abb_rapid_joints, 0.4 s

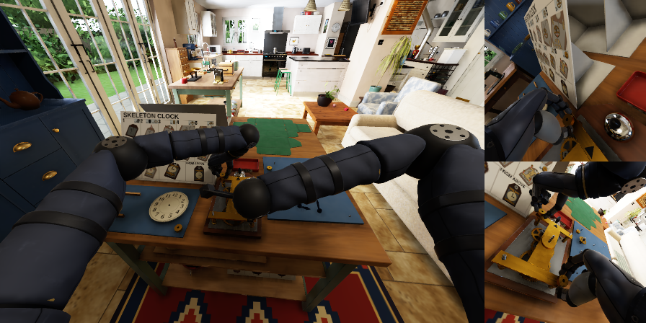R joints 104 16 -103 122 64 -92 118, 437 -6 85, 0 -1 -100, 98 -18 0, 20, tips 16 28 124, 24 63 125, 7 64 125, -10 40 66, -21 40 59. L joints 95 12 -99 73 69 -109 129, 613 114 87, 0 0 -100, -30 -95 -1, 18, tips 12 -29 124, 24 -64 126, 6 -62 125, -10 -43 56, -22 -42 51. Torso joints 574. Base. Camera 136 6 508, 80 5 -60, 6 -100 0
T_ROB_R: MoveAbsJ [104.4,16.0,-103.1,122.2,63.9,-92.1,117.5], vmax, fine, tool0;
T_ROB_R: g_MoveTo 20.4;
T_ROB_R: Set_thumb [15.5,28.3,124.2];
T_ROB_R: Set_index [24.1,63.2,125.4];
T_ROB_R: Set_middle [6.5,64.2,125.2];
T_ROB_R: Set_ring [-10.1,40.1,65.7];
T_ROB_R: Set_little [-21.1,39.5,59.4];
T_ROB_L: MoveAbsJ [95.4,12.2,-98.8,72.9,69.1,-109.1,129.2], vmax, fine, tool0;
T_ROB_L: g_MoveTo 18.2;
T_ROB_L: Set_thumb [11.6,-29.5,124.3];
T_ROB_L: Set_index [23.8,-63.5,125.6];
T_ROB_L: Set_middle [6.2,-61.9,125.2];
T_ROB_L: Set_ring [-10.3,-43.1,56.1];
T_ROB_L: Set_little [-22.2,-41.5,50.6];
Set_torso [574.3];
Set_base [0.0,0.0,0.0];

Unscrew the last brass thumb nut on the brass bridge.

T_ROB_R: MoveAbsJ [104.6,25.3,-104.5,126.3,58.3,-74.3,92.1], vmax, fine, tool0;
T_ROB_R: g_MoveTo 3.1;
T_ROB_R: Set_thumb [15.7,40.5,120.7];
T_ROB_R: Set_index [22.9,57.2,123.6];
T_ROB_R: Set_middle [6.5,59.3,123.4];
T_ROB_R: Set_ring [-10.1,40.0,62.7];
T_ROB_R: Set_little [-21.1,39.5,56.4];
T_ROB_L: MoveAbsJ [97.4,20.4,-100.4,86.7,63.1,-96.4,111.1], vmax, fine, tool0;
T_ROB_L: g_MoveTo 28.9;
T_ROB_L: Set_thumb [13.8,-24.5,124.3];
T_ROB_L: Set_index [23.7,-68.9,125.6];
T_ROB_L: Set_middle [6.3,-68.0,125.1];
T_ROB_L: Set_ring [-10.3,-41.1,59.1];
T_ROB_L: Set_little [-21.2,-38.6,53.6];
Set_torso [575.1];
